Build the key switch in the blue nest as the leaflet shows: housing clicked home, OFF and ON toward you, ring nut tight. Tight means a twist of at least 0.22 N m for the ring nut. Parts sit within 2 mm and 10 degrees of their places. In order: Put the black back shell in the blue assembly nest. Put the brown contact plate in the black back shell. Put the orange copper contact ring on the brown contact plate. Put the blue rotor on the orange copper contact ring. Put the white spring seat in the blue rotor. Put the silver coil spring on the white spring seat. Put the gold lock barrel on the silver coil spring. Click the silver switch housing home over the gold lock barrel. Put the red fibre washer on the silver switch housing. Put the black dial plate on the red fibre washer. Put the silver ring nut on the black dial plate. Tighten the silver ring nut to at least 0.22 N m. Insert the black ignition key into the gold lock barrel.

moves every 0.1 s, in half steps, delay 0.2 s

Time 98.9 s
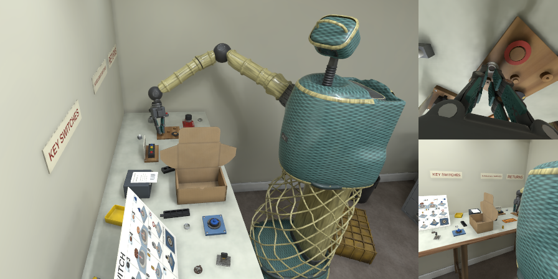C531 R434703620514596474588500547013e525590669

R486502495498540500500
R484502495498554500500e508490505
R484502495500564500500e510482503
R486502495500570500500e509472495
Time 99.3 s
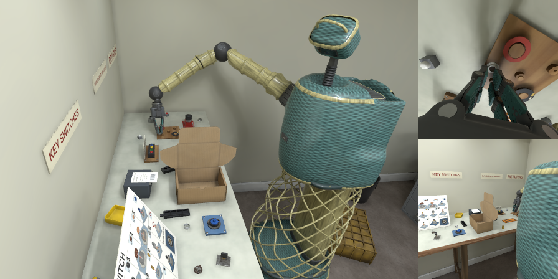C531 R432703619508596472596500527014e526588669

R486502495500572502500e507462487
R488502497500574502500e504454476
R488502495500574502500e497448464
R492502495500568500500
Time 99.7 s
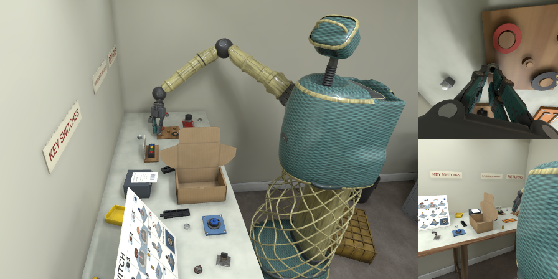C531 R429703618491596472595500469013e527579666

R495502493500558500500
R499502490500542500500
R499500488500524502500
R501502490500510502500
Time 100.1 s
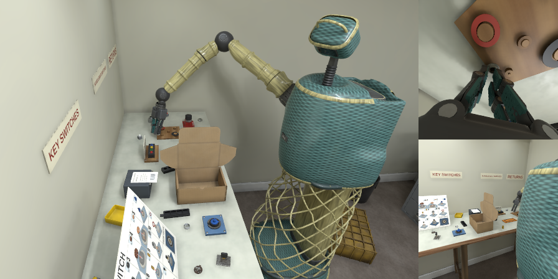C531 R427703617481596478575500434013e526571658

R501502490500504500500
hold
hold
hold
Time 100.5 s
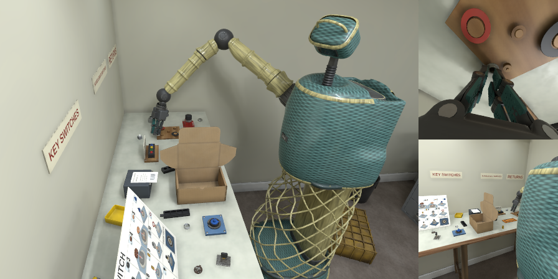C531 R428703615479596480570500428013e525567652

hold
hold
R500502498
R500502496500506500500
R500502496500514500500
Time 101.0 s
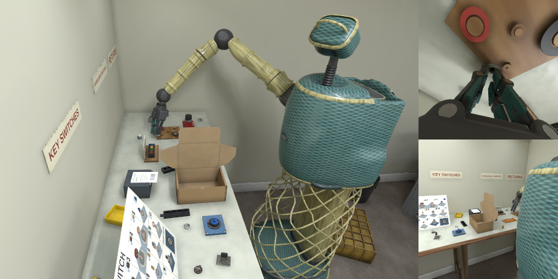C531 R428703615479596480570500428013e525567652

R501502490500516502500
R502502484500514502500
R502502480500508500500e491486467
R502502478e491490469
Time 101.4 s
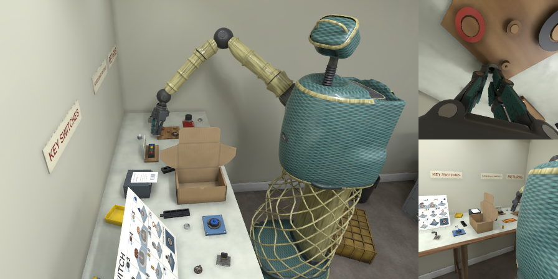C531 R428703614477596482563500422013e524564647

R502502476e492492477
R504502478e494496483
R504504480
R504504482
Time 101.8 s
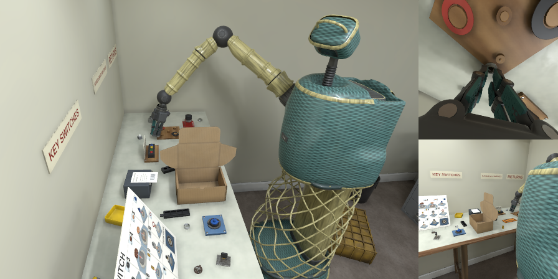C531 R428703610477596482561500421013e523562642

R504502484
R503502486
R501504490
R501504494
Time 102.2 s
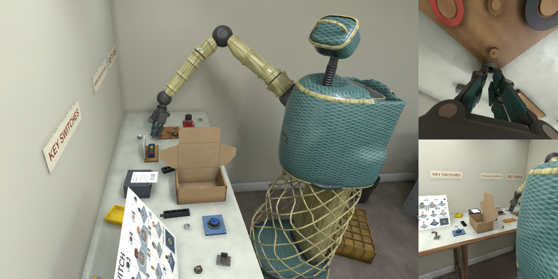C531 R429703606477596482561500421014e522560639

hold
R500502498
R500498498
R500494498500500500523
R500494498502496496500
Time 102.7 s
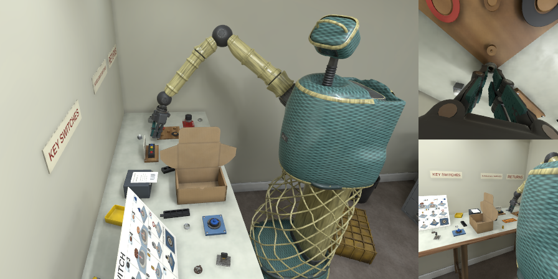C531 R429703605477596482561500421013e522560638

R500496496505490492500
R501498492513480485500
R501500488520472480500
R499500486522470480500e474512455
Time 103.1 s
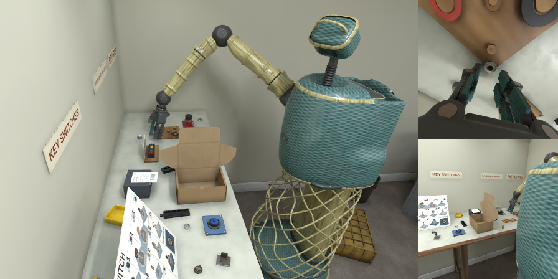C531 R429702605482597484565500424037e520561636

R501500488520472482500
R501498494515480487500
R501500494511488493500
R500500496504494496500
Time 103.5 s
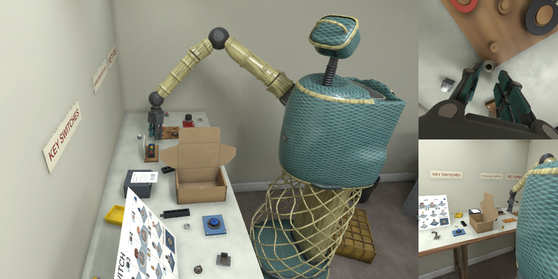C531 R429702603498600497580500439037e515563627

hold
R500498500500500500500
hold
hold
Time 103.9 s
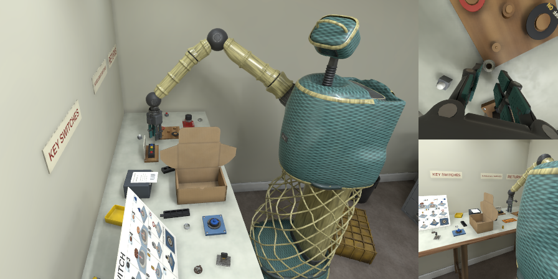C531 R429702603500600500582500443037e515563625

hold
hold
hold
R498502502500510500500
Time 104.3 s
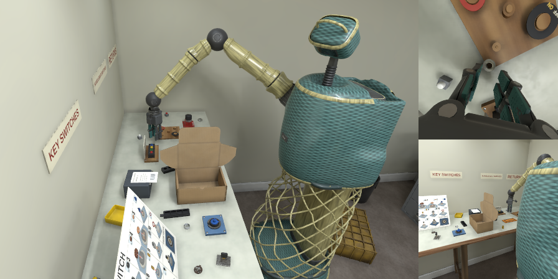C531 R429702602500600500582500443037e515563625

R496504504500520500500
R493508505500524500500
R493510505500522500500
R496514504500514500500
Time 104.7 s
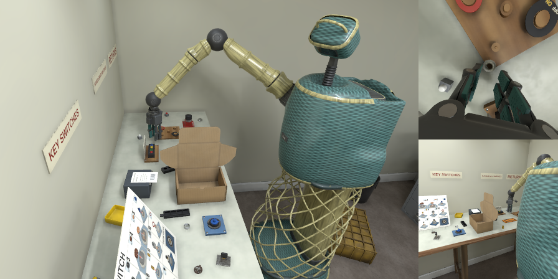C531 R428703603500600500576500435037e514563623

R500518500
hold
hold
R500498500
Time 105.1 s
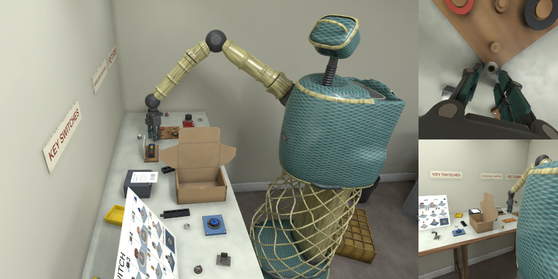C531 R428706604500600500570499429037e512565622

R500500500500500500486
R500500498
hold
hold
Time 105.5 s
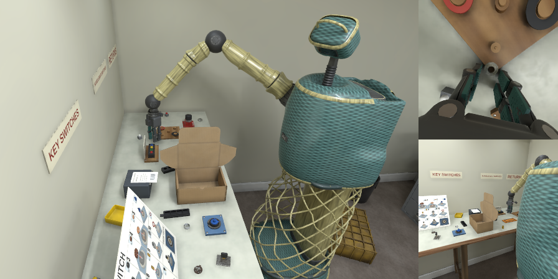C531 R427706604500600500570499429033e512565622

hold
R500498500500500500495
hold
hold
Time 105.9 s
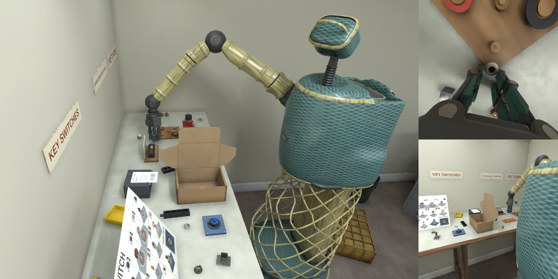C531 R427706604500600499570499429026e512565622

hold
R498500498
R496500496
R497498494
R497494494
R496484496e504494502
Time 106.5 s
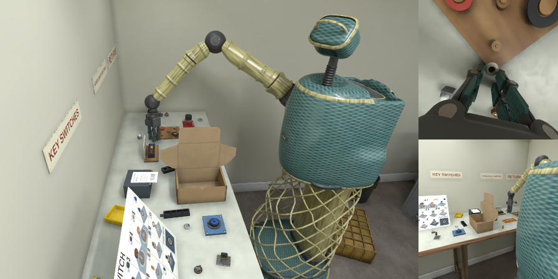C531 R427706603500600499570499429026e512566621

R498476498e508488505
R500482498e506492503
Re504496500
R500500498
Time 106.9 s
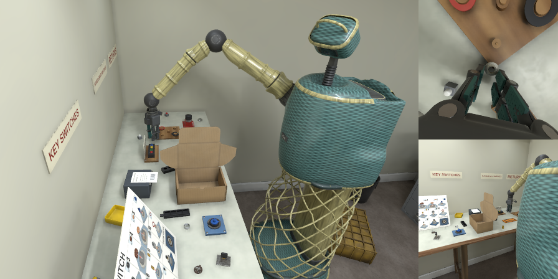C531 R426703603500600499570500429026e513564621

hold
R500498500
R502490500
R500480500502498500500
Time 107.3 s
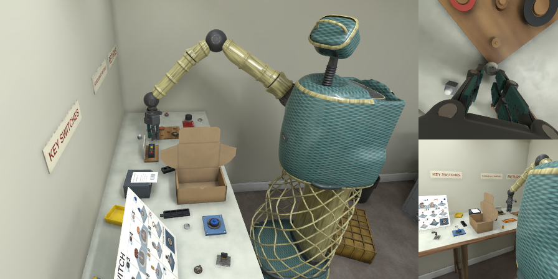C531 R426703602500600499570499429026e513564621

R500462498502494500500
R501444494500490500500e521472512
R499418486500482500500e529462517
R498400474500474500500e531458509
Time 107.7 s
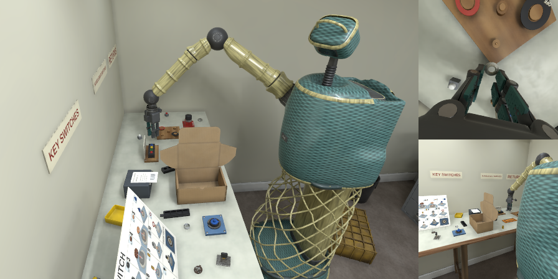C531 R426695602500600500573500432026e516560622

R493400447500470500500e525460490
R489416421500470500500e513472473
R484446396502468498500e494490455
R481472380500466498500e481508444
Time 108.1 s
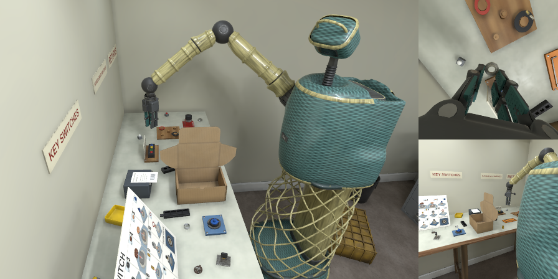C531 R425675592499600500586500448026e521551621

R480492372500462500500e474518437
R480498370500462500500e472524435
R482500368498462500500e470528433
R483502366498460500500e472532433
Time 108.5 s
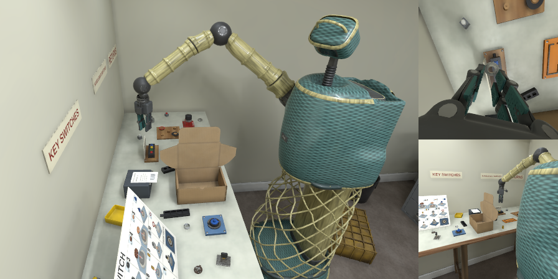C531 R420671565500600501596500474026e516555607

R480502368498458502500e472536431
R480502368500458502500e475540427
R482500368500458502500e475544423
R482500368500458500500e478550420
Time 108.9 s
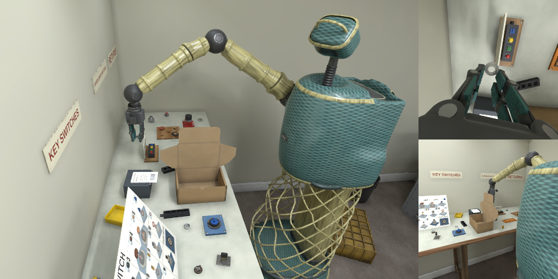C531 R416672537500600500600500504026e510563591

R484500368498458500500e480552418
R488502368498458500500e486554416
R502500370500458502500e492546417
R522500372500456502500
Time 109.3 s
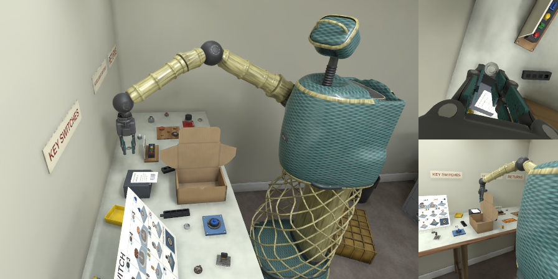C531 R413672512501600500595499531026e506571578

R547498382498456502500
R572500394498456500500
R595498413500458500500e520470476
R609498428500458500500
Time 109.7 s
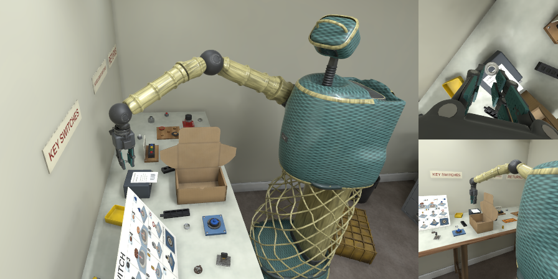C531 R419672485500600500580500560026e506578561

R618498443498456500500
R623500451500456498500e526452502
R625500454500458498500e524458500
R625500454500460498500e525462494
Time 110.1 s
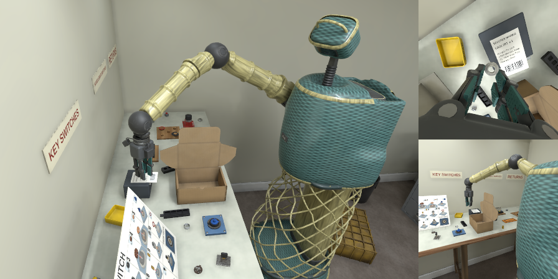C531 R443672470499600500556501583026e511569557

R625498454500460498500e525464490
R625498454500460498500e523470486
R623500453500460498500e524474482
R623500453500462498500e524478478
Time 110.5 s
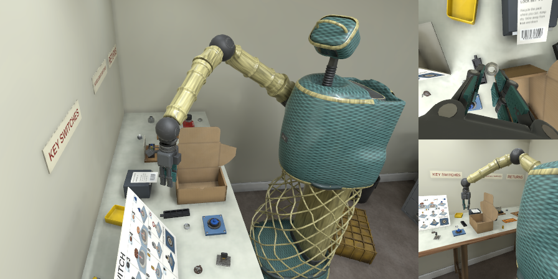C531 R470672460499600500528500596026e517560555

R625500452500462498500e525480472
R625504452500464498500e523484468
R617518455500466498500e520494464
R606538460500468498500e516506457
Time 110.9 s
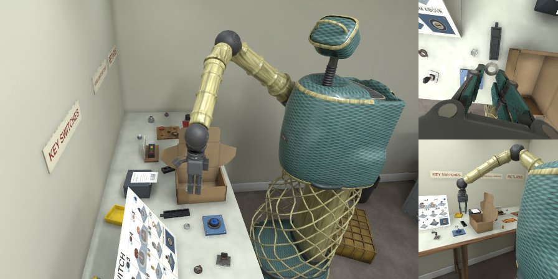C531 R500672448500600500497500600026e524554548

R583562468500470500500e504524456
R558580477498472500500
R533582487498478498500
R513572495500484498500
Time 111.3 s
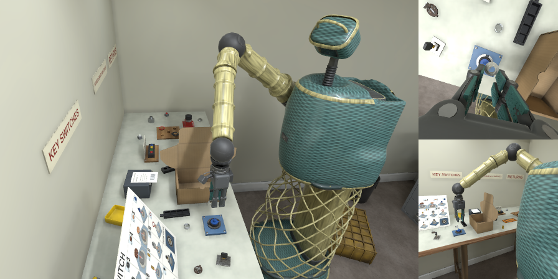C531 R518684441500600500474500597026e526558539

R504550500500490500500
R500532500
R500512500
hold
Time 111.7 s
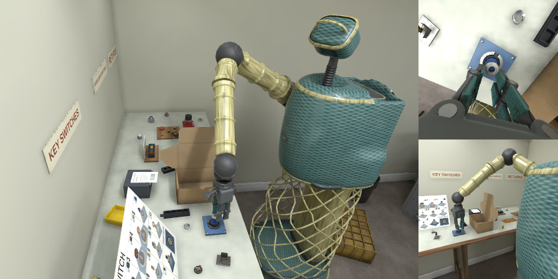C531 R520696440500600500466500594026e524564534

hold
hold
hold
R500500500
hold
R500502502
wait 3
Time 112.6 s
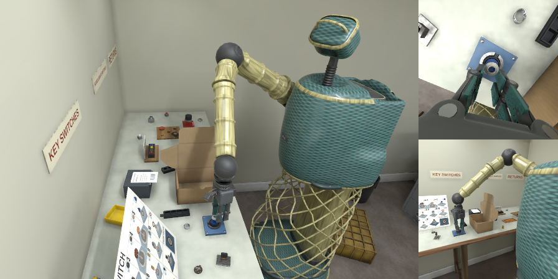C531 R520697440500600500466500594026e524564534

R498500500e493504505
R498502502
R498506502
R500508500
R500510498
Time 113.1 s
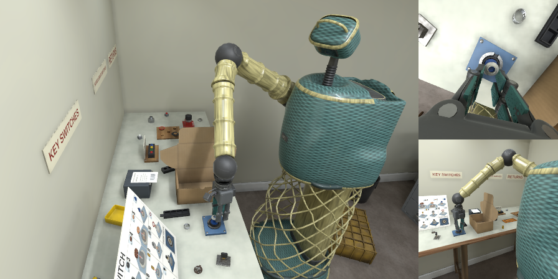C531 R520697441500600500466500594026e523565534

R500510500
R500510500
R500510500
R502510500
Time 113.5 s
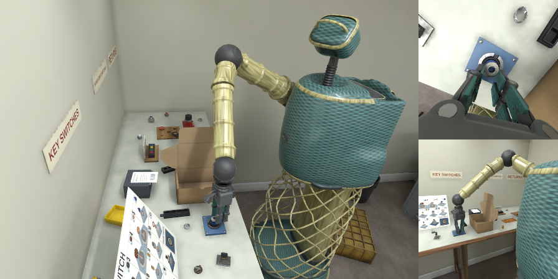C531 R520699441500600500466500594026e523566533

R502508500
R500504500
hold
hold
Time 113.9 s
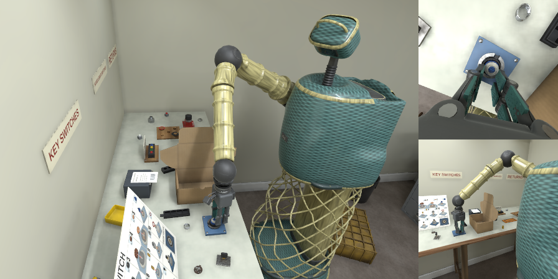C531 R520701441500600500466500594026e523567533

R500502500500500500510
R500502500500500500509
hold
R500500500
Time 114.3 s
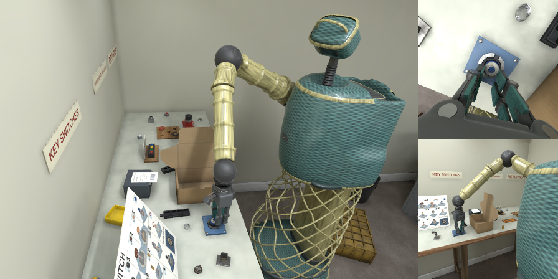C531 R520701441500600500466500594036e523567533

hold
hold
hold
R500488500
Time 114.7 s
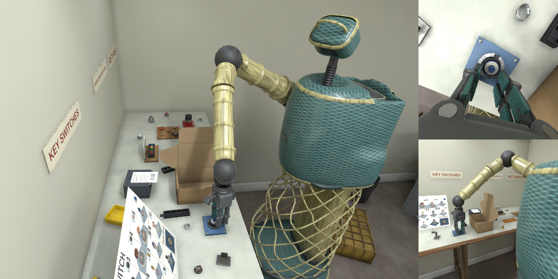C531 R520701441500600500466500594035e523567533

R500478500500500500521
R500472500
R498472500e499490514
R486468497500496500500e494496518
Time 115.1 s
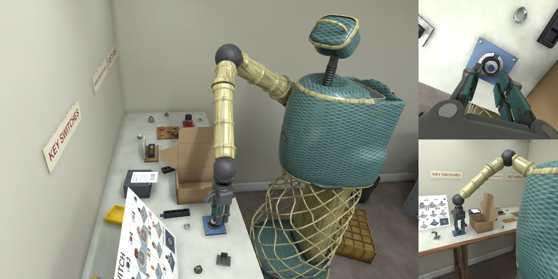C531 R520698441500600500466500594043e524565533

R471464493500492500500e490500519
R443470489500488500500e480516518
R419480482500484500500e473534513
R409494481500482500500e469548507
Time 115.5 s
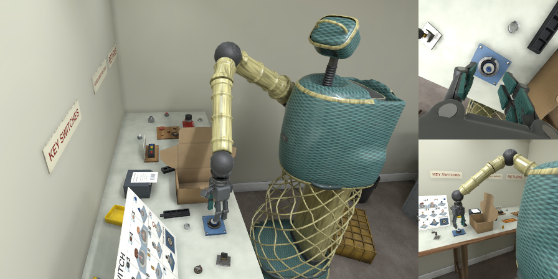C531 R515691440500600500462500593056e523564537

R411502482500484500500e472550501
R423512485500490500500e478546494
R437520486e483544488
R457534490500498502500
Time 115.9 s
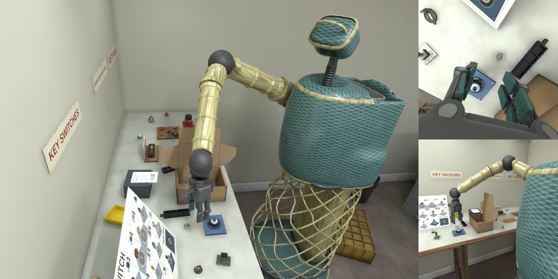C531 R494690436501600500451500587056e515575538

R473542493
R488536497
R496522498
R500510500
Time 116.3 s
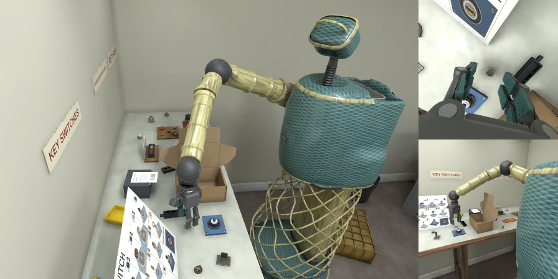C531 R487698434500600500450500587056e513583536

R502504500
hold
hold
hold
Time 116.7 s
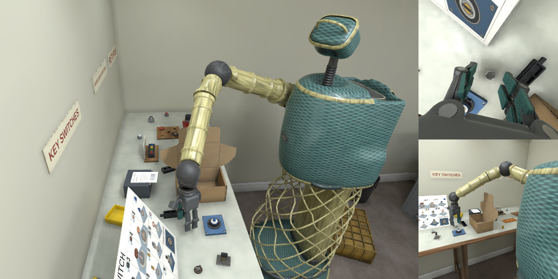C531 R487700434500600500450500587056e513583535

R498506504500500500479
R497514506
R497524506
R497528506e492520499
R500524504
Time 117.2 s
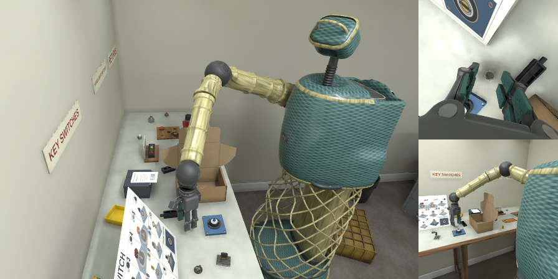C531 R487702435500600500450500587035e513585535

R500516502
hold
hold
R500500500500500500482
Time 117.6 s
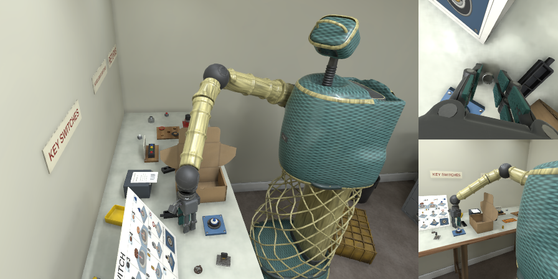C531 R487706435500600500451500587035e512587535

hold
hold
hold
hold
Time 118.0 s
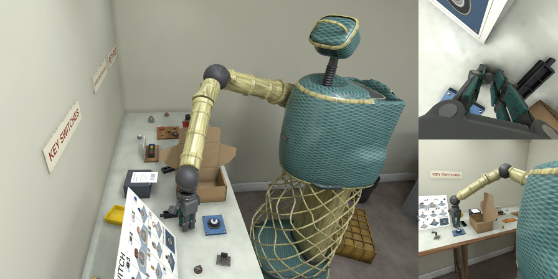C531 R487706435500600500451500587020e512587535

R500500500500500500496
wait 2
R502486500
R502468500
R510442501
R524426502e512450517
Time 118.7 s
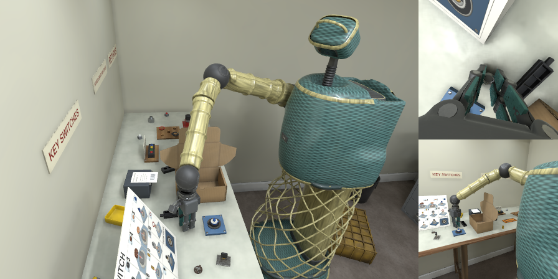C531 R487703435500600500451500587020e512585536

R552428507e516442522
R575446511e521440516
R593470513e526444506
R597492511e524456498
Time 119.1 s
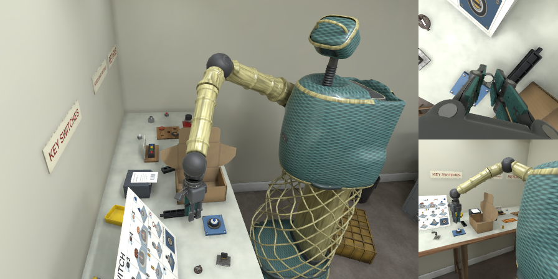C531 R497689437500600500451500587020e516573539

R579518510e517480490
R550532505e507498487
R522536502e499512488
R506526501e497514492
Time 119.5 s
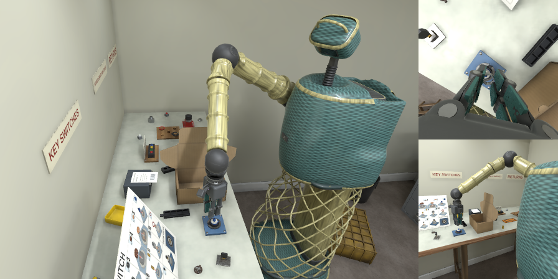C531 R514691439500600500450500587020e520567538

R502516500
hold
hold
hold
